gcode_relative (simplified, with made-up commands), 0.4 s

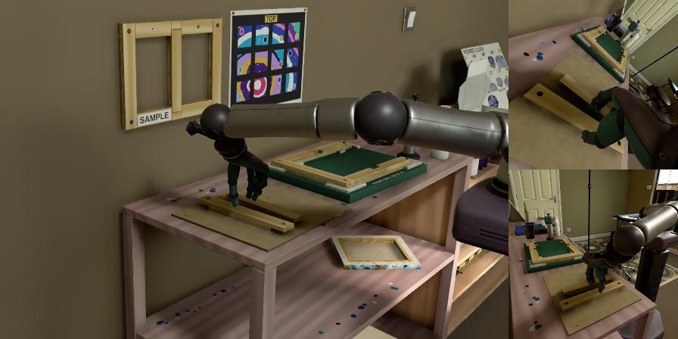R 616 243 61, 1 0 -100, -1 -100 0, 44, tips 15 17 125, 24 77 125, 6 77 125, -10 40 66, -22 39 59. Base. Camera -258 1336 584, 58 -75 -31, -78 -62 3

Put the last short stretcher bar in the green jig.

G91 G1 X0.4 Y-1.2 Z-12.0 A0.0 B0.0 C0.0 S43.9
